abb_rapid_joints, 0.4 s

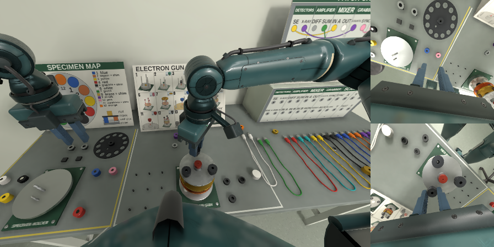R joints 109 28 -97 120 105 -84 -143, 338 -59 157, 0 0 -100, -80 60 0, 24. L joints 100 65 -83 120 -78 102 -115, 374 270 190, 0 0 -100, 16 -99 0, 29. Torso joints 380. Base. Camera 112 -7 464, 73 -6 -68, -9 -100 0
T_ROB_R: MoveAbsJ [108.7,28.0,-96.9,120.0,105.3,-83.7,-142.7], vmax, fine, tool0;
T_ROB_R: g_MoveTo 23.7;
T_ROB_L: MoveAbsJ [99.6,65.3,-82.6,119.8,-78.1,102.0,-114.9], vmax, fine, tool0;
T_ROB_L: g_MoveTo 29.5;
Set_torso [379.8];
Set_base [0.0,0.0,0.0];

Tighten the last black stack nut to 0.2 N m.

T_ROB_R: MoveAbsJ [112.4,27.4,-100.8,120.0,107.1,-80.4,-91.0], vmax, fine, tool0;
T_ROB_R: g_MoveTo 0.0;
T_ROB_L: MoveAbsJ [99.6,65.3,-82.6,119.8,-78.1,101.9,-114.9], vmax, fine, tool0;
